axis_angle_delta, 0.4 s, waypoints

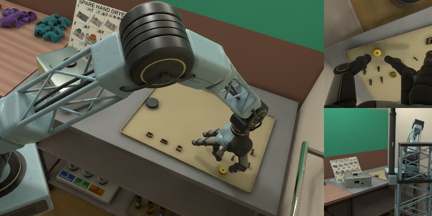R 755 -135 916, 0 1 -100, -29 96 1, 36, tips 0 -31 176, 30 125 157, 0 28 178, -30 124 157. Base. Camera 196 -561 1823, 37 59 -72, 89 -44 9

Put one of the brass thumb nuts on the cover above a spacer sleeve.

position: 0.1 -0.1 -3.9; rotation: -0.59 -0.80 0.03 0.4; gripper: 3.6; thumb: 0.0 0.0 0.0; index: 0.0 0.0 0.0; middle: 0.0 0.1 0.0; ring: 0.0 0.1 0.0
base: 0.0 0.0 0.0
